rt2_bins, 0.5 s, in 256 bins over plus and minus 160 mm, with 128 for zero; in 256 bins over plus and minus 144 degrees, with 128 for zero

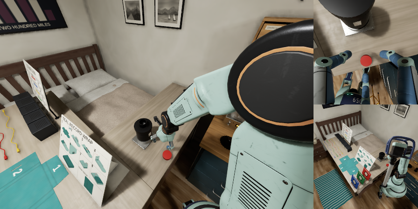R 365 26 142, 24 3 -97, -21 -97 -8, 76, tips 0 -46 147, 40 23 147, -40 23 147. Base. Camera 51 181 719, 70 -26 -66, -35 -94 0

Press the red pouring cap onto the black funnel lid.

0 105 114 67 127 139 127 118 128 128 128 128 128 128 128 128 128 128 128 128
